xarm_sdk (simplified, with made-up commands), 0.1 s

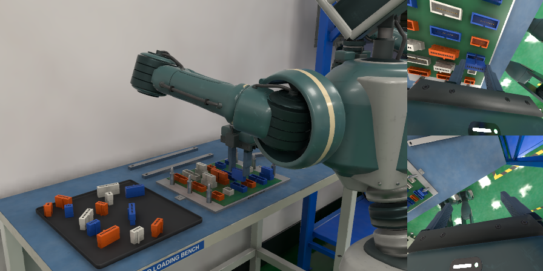R 363 -357 272, -1 0 -100, -12 -99 0, 110. L 376 74 73, 1 0 -100, -98 -18 -1, 43. Base. Camera -439 720 483, 81 -52 -29, -54 -84 1
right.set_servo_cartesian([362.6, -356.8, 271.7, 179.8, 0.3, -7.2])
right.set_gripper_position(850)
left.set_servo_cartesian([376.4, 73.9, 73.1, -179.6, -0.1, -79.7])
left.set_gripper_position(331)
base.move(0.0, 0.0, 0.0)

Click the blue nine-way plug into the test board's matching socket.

right.set_servo_cartesian([362.5, -356.6, 271.6, 179.8, 0.3, -7.2])
left.set_servo_cartesian([376.4, 73.9, 67.1, -179.6, -0.1, -80.1])
left.set_gripper_position(257)
